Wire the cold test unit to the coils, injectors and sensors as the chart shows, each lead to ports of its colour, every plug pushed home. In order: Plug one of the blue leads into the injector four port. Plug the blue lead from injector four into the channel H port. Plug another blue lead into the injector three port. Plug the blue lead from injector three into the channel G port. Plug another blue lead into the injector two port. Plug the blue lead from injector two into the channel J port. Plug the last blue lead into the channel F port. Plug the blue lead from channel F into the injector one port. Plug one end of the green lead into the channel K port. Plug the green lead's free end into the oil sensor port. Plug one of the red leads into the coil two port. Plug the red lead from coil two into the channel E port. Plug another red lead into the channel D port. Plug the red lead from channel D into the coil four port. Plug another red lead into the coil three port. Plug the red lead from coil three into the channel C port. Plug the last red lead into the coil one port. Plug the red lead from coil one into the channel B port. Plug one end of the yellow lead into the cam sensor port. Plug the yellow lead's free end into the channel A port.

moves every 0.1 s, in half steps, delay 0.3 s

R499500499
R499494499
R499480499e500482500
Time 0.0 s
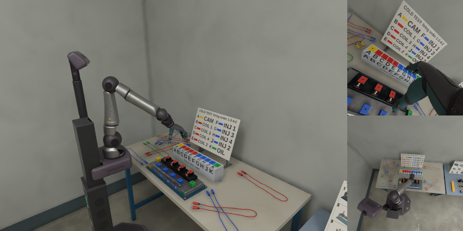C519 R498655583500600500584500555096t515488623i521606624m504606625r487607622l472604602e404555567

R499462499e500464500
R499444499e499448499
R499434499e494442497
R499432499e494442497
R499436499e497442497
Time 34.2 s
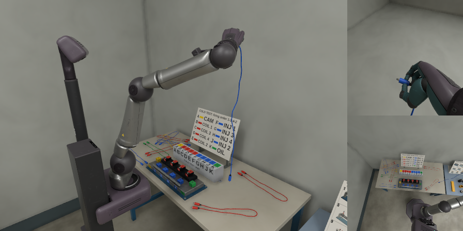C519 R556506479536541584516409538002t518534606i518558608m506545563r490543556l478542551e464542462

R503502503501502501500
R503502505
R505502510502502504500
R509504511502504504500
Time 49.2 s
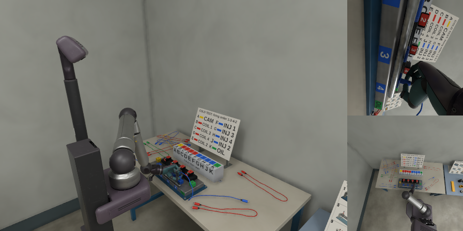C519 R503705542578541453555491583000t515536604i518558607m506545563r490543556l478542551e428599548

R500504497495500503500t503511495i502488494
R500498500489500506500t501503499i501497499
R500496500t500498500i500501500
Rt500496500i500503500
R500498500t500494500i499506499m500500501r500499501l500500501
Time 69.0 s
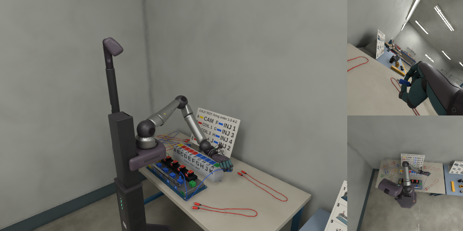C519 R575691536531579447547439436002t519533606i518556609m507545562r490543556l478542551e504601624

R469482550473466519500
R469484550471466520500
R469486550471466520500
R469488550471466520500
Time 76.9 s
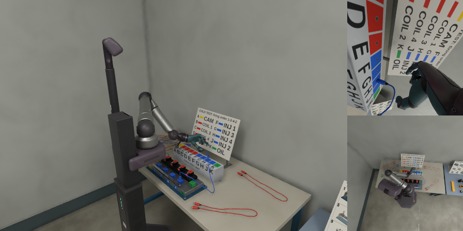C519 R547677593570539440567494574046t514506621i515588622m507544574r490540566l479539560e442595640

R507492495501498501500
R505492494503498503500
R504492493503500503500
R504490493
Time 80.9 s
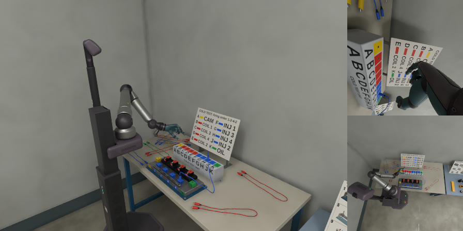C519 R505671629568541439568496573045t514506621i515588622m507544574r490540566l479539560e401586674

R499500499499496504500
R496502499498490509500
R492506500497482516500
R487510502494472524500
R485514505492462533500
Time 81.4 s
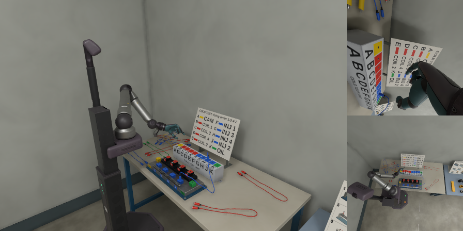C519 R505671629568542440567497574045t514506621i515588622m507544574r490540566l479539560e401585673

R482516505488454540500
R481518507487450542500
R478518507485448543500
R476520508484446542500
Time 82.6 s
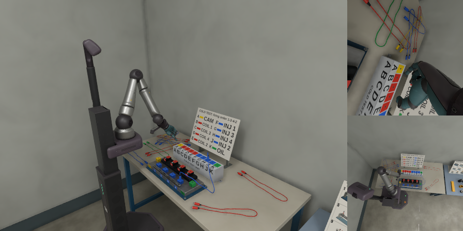C519 R495681635565572477490538592045t514506621i515588622m507544574r490540566l479539560e432552639

R449524500480454528500
R443526500479456527500
R438528498480458525500
R433528497482462524500
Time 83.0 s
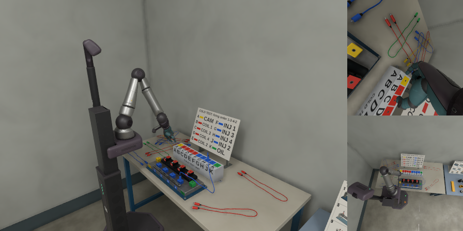C519 R490684636559579485463543582045t514506621i515588622m507544574r490540566l479539560e434552636

R430526497483466522500
R426526496484470521500
R426524496486470519500
R425524494486472519500
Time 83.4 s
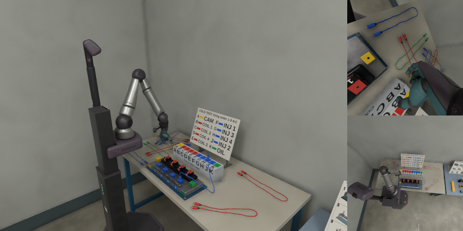C519 R479689636549586489437544564045t514506621i515588622m507544574r490540566l479539560e434554641

R427522494486472519500
R429522493487472518500
R430522491485472516500
R433522491485470516500
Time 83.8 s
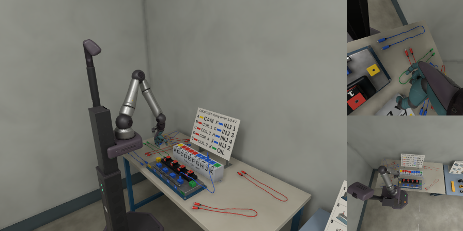C519 R467694636542590489423541549045t514506621i515588622m507544574r490540566l479539560e432557645

R436522491484468518500
R439522491484466518500
R439522491481462518500
R440522489480460517500
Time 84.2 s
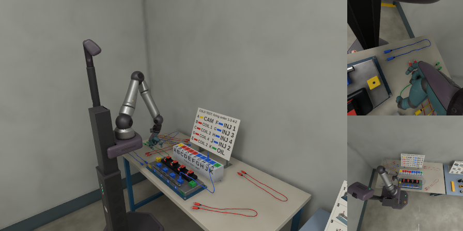C519 R455697635535593488413537532045t514506621i515588622m507544574r490540566l479539560e429560650

R439522491478458518500
R440524489476458518500
R441524491474456520500
R440526489471456517500
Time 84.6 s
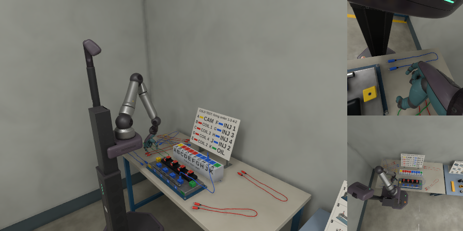C519 R445701634529595484405530509045t514506621i515588622m507544574r490540566l479539560e425565657

R440526489470454516500
R438526488468454515500
R440526489467454513500
R444528488467456510500
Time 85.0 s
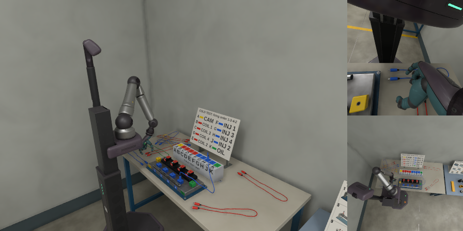C519 R437705633524595478403521485045t514506621i515588622m507544574r490540566l479539560e419570664

R450530484468458506500
R462532482472466504500
R475530480479474503500
R488526481487484502500
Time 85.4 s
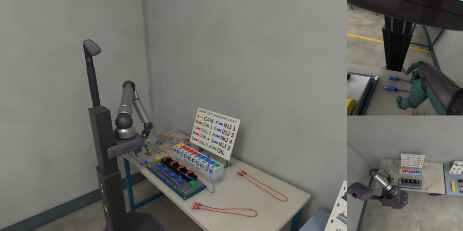C519 R426710631525591466411508456045t514506621i515588622m507544574r490540566l479539560e403583672

R498518485
R499512489497496500500
hold
hold
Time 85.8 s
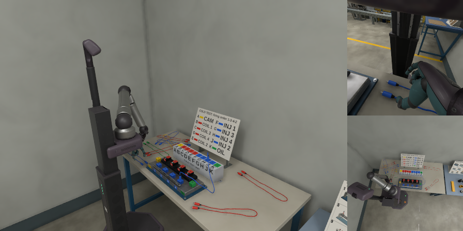C519 R422714628528587460417501444045t514506621i515588622m507544574r490540566l479539560e397589675

hold
hold
R502500491496500504500
R503500481494500510500
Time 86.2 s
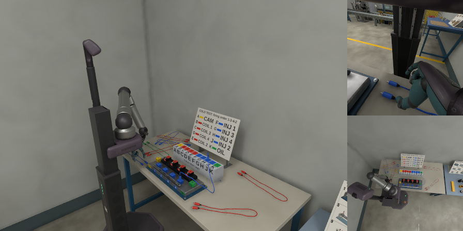C519 R422715627529586459419500442045t514506621i515588622m507544574r490540566l479539560e396592676

R504500466486500519500
R504502453480500528500
R506510452479500530500
R506516457483500525500
R506522473490500518500
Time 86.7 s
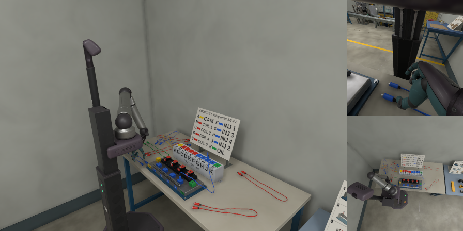C519 R422715624524586455419492442045t514506621i515588622m507544574r490540566l479539560e401595678

R508520485495500509500
R514514499
R522508509e496518504
R528504517e486520504
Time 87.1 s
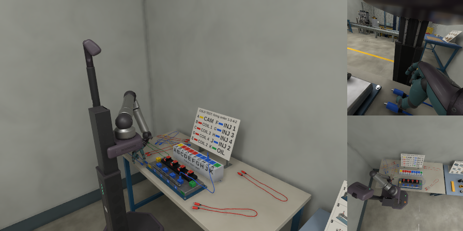C519 R423718618512584447421476443045t514506621i515588622m507544574r490540566l479539560e407603681

R531502519e486516504
R527502518
R521500513t501500499i500496495
R510500504t501508491i501488485
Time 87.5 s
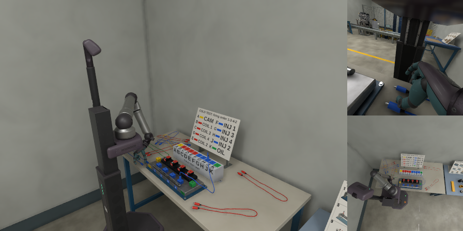C519 R426719620512584447421475444044t514507621i515588622m507544574r490540566l479539560e406606681

R497498495t501511486i501489487
R490498491t501510488i501491492
R487500488t501507493i501491498
R490502491501500499500t501505498i501495500
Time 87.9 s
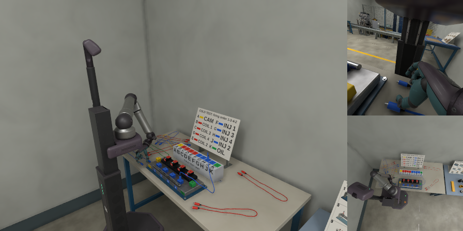C519 R429719622512584447421475444033t516513616i516578612m507544574r490540566l479539560e407607682

R493504493504500496500i500495500
R497506495506500490500i500497500
R498508493509500487500t500501500
R497512492510500485500t500503500i500499500
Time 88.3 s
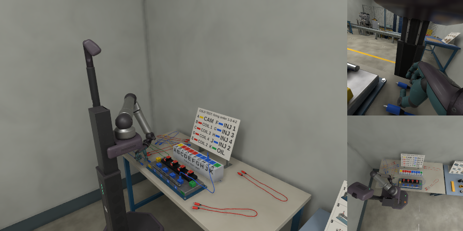C519 R428720620512584447421476444020t517522606i517570608m507544574r490540566l479539560e406606682

R498514490512500484500t500502500
R498518490513500482500t500502499i500497499m500499499r500500499l500500499
R498518490513500482500t500502500i500499500m500499500r500500501l501500500
R500518492512500484500t500503499i500498499r500501500l500500499
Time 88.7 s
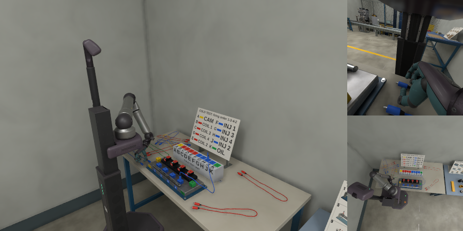C519 R427721620518585451420484443016t517525607i517567608m507544574r490540566l479539560e403605681

R500518492512500487500t501501500i500501500r500500501l501500500
R500516494509500490500
R498514496
hold
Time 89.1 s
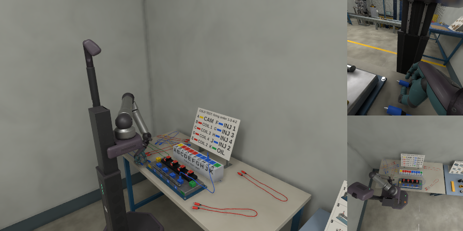C519 R428724619526586457419496442012t517527606i518565607m507543574r490540566l479539559e401605681

R500506497
Rt499500501m499501501
Rt499505501i500496501
hold
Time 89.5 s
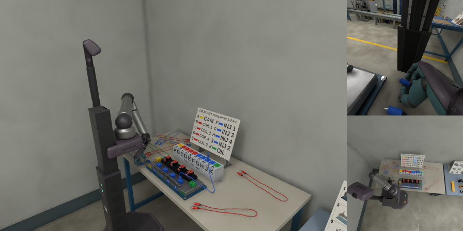C519 R428726619529587459419500442012t518527606i518566607m507543573r490540566l479539559e400605681

Ri500496501m500500501
Rt499503500i500496501
Ri500496501
Rt499497500i501495500
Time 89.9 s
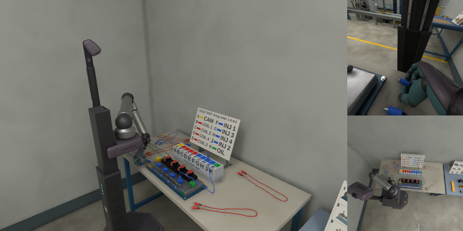C519 R427726619529587460419500442008t519531606i518563607m506544574r490540566l479539559e400605681

Ri500495500
Rt499498500i499500500
Rt500507498i501495498m500500499r500500498l500500499
Rt500515494i502489493m500500497r500500497l500500498
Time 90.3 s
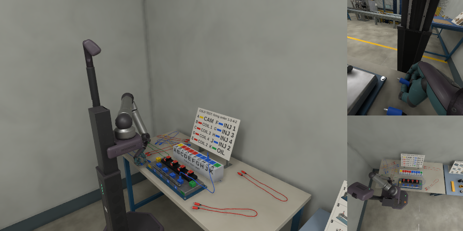C519 R427726619529587459419500442004t519532606i518559608m506543574r490540566l479539559e400605681

Rt501519491i503485491r500500497l500500497
R501498499m500500497r500500497
R501492499t501517491i503484491m500500497r500500497l501500497
R501480499m500500497r500500497
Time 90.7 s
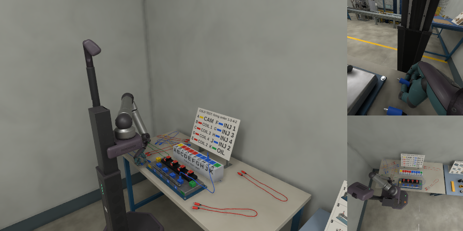C519 R427726619529587460419500442002t519533605i519557606m506544573r490540565l479539558e400605681

R500468497t501513494i502487493m500500497r500500497l500501498
R500456497t501508496i501490495m500500497r500500497l500500498
R500452497t501506497i500492496m500500497l500500498
R500456497i501492495m500500497r500501498l500501498
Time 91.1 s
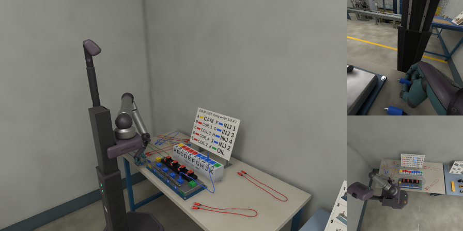C519 R428725619529587460419500442000t518535605i519557607m506544568r490540561l479539555e400603680

R500466497
Rm500501498r500501499
R500490497
Rr499501499l500501499
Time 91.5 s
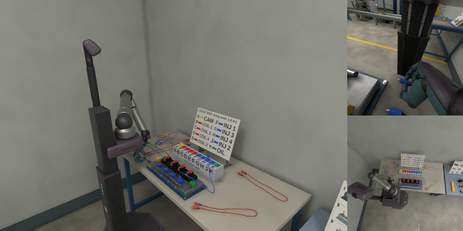C519 R428718619529587460419500442001t518535605i518558608m506544564r490540558l479540552e398596678

hold
hold
R501492499r500502499
R501482499
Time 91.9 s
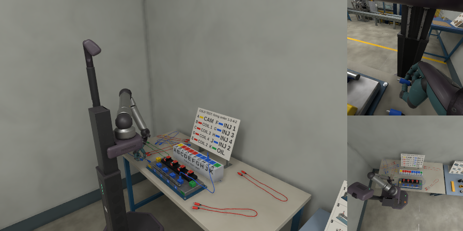C519 R428716619529587460419500442002t518535605i518558607m506545563r490541557l478541551e398595678

R507470495504504501500
R514462491509510502500
R526458489517520502500
R539460484523528502500
R547464477530536500500
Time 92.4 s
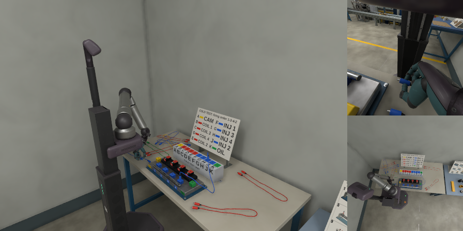C519 R428713619529587460418501443002t518535605i518558607m506545563r490543556l478542551e399591676

R552468474533538500500
R554472473535540497500
R555476471535540494500
R555478469534540492500
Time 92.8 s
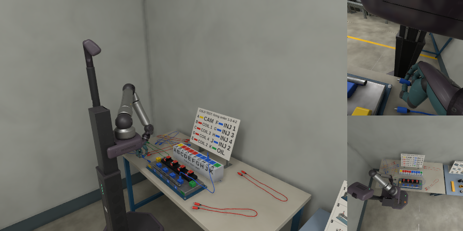C519 R434707617522592468410506457002t518535605i518558607m506545563r490543556l478542551e414581671

R555478466532540491500t502507497i502490495
R555480463531540490500i502491495
R553482462529538488500
R553484459530536487500
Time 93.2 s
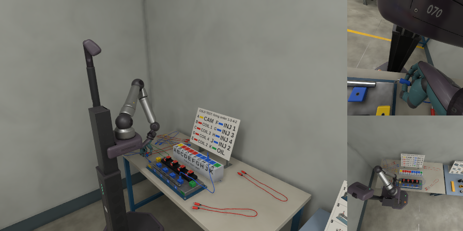C519 R443703613519596481403515480002t518535605i518558607m506545563r490543556l478542551e433572661

R551486455529536486500
R550488453528536487500
R550488450526534486500
R548488449526534486500
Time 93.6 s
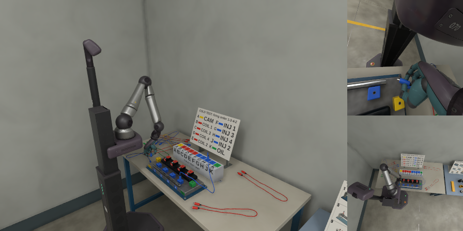C519 R452700608522597493403523503002t518534606i519558607m506545563r490543556l478542551e448566648

R544488448526534486500
R542488447526534486500
R542488447526534483500
R539486447527534481500
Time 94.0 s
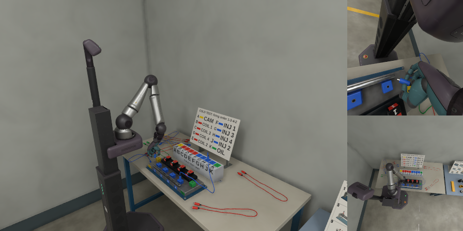C519 R460698601529596503407527526002t518534606i519558607m506545563r490543556l478542551e459564633

R535486448526536480500
R532484449524536479500
R531484450526538477500
R530482452524538476500
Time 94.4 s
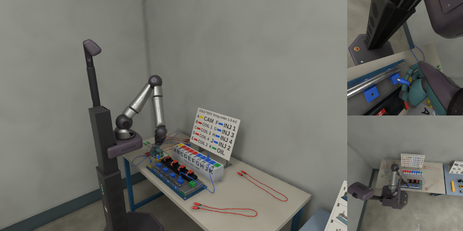C519 R467696593539592510417530547002t518534606i519558607m506545563r490543556l478542551e467563618

R530484454523540475500
R529484456521542473500
R527486457521542473500
R524486458521544473500
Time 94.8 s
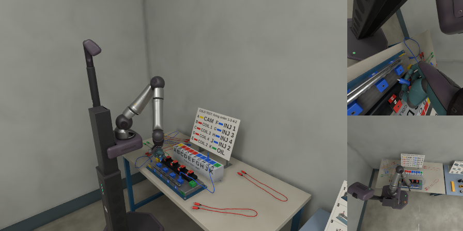C519 R473694585552585513433531567002t518534606i519558607m506545563r490543556l478542551e470563604

R525486460520544472500
R523488462520546472500t501506498
R525490463520546472500
R523492465520546472500
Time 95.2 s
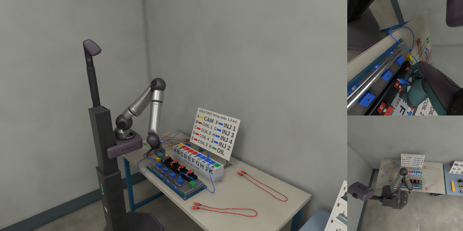C519 R478691578566575508455530584002t518534606i519558607m506545563r490543556l478542551e472565590

R523494465520548472500t501508497i501491494
R522494466520548472500t501507497
R522496466520548472500i502492495
R524498467518546471500t502509496i502490495
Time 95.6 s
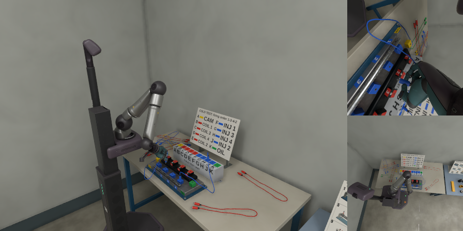C519 R483689572577564497483525595002t518534606i519557607m506545563r490543556l478542551e473569578

R524502467518546471500t502511494i502489493
R525506469518544471500t501507497i501492495
R521510470517542472500t500509496i502492496
R518520476513536477500
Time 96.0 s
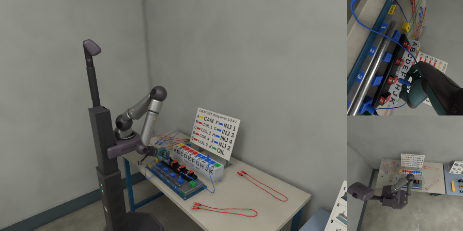C519 R487688566583552482511515598002t519534606i519557607m506545563r490543556l478542551e474575566

R513530482509528481500t500511495i502490495
R508536488506518487500t501510495i501490495
R503536494t501509496i501491496
R500526497i501491496
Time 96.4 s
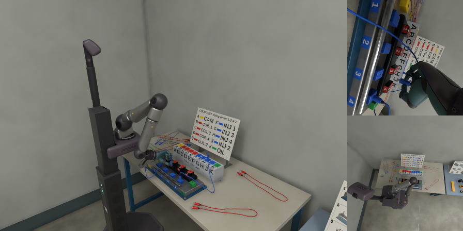C519 R491690561584543467534504594002t518534606i520557607m506545563r490543556l478542551e475586555

R500518500
hold
hold
hold
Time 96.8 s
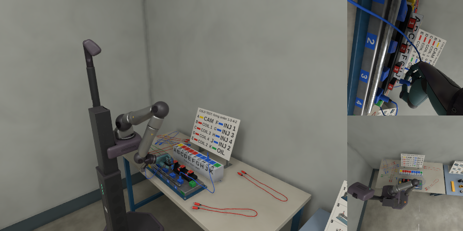C519 R492695559584540463540500592002t517534606i519557608m506545563r490543556l478542551e476593551

hold
hold
R497498503
R497498506
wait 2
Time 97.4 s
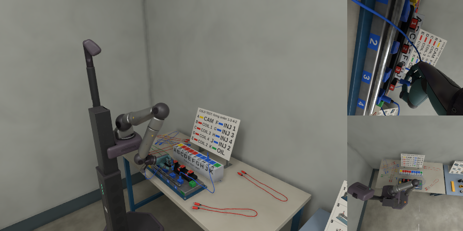C519 R492696559584540463540500592002t517534606i518557608m506545563r490543556l478542551e477594551

hold
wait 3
R497508500
R496518502
R496526502
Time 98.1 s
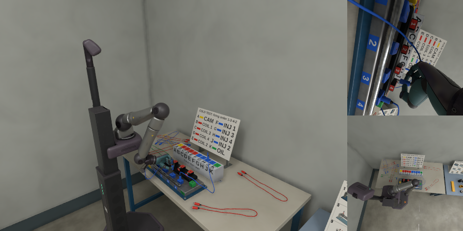C519 R492696560584540463540500592002t517534606i518557608m506545563r490543556l478542551e477594551

R496528502
R496524502
R496520502
R499516501
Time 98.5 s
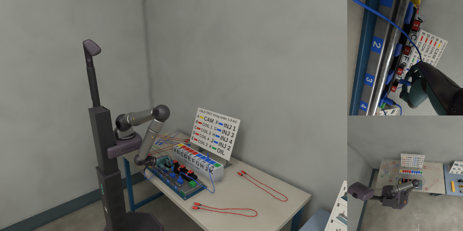C519 R491699560584540463540500592002t517534606i518557608m506545563r490543556l478542551e477596550

R499514501501500501500
R499510499506500503500
R498506496510500504500
R497508495511500502500
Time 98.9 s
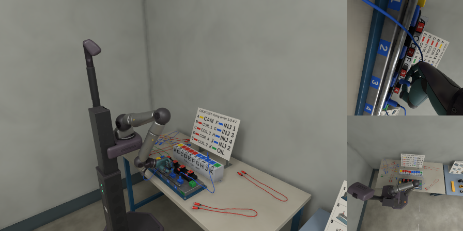C519 R491703560584540464540500592002t517534606i518557608m506545563r490543556l478542551e478601549

R497510495511500499500t502510495i502490494
R497514495510500498500t502512494i502488493
R497516497508500497500t503514493i503486492
R499518499t503515492i503485491
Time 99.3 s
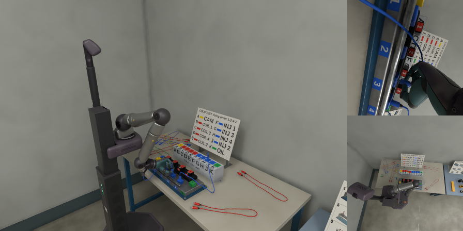C519 R491704560584543466540495592002t516534606i518557608m506545563r490543556l478542551e478602547

R500518497503500500500t504517491i504483490
R500518497t504518490i504481488
hold
R499510499
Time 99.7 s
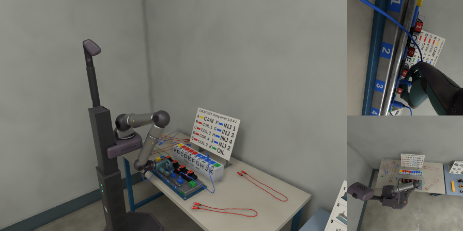C519 R491705560584543468540491591001t515535605i518557608m506545563r490543556l478542551e477605546

hold
hold
R499502501493500502500t505515492i504484490m500500501r500500501l500500501
R497498503489500503500t504506497i502494495m500499505r500498503l501499503
R497496503489500503500t502496501i499506499m500499509r500499505l501498507
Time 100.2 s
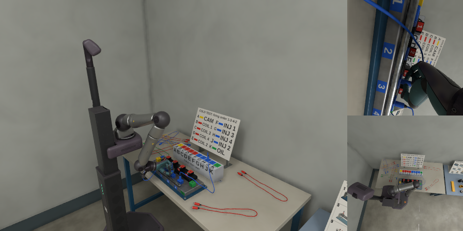C519 R491706560584543468540490591000t515536605i518557608m506545563r490543556l478542551e477605545

Rt502491501i499510500m500499508r500499505l500498505
Rt501490502i498510501m500500506
Ri499506501m500500502r500500502l500500502
R495498503t500498500i500502500m500500502r500500503
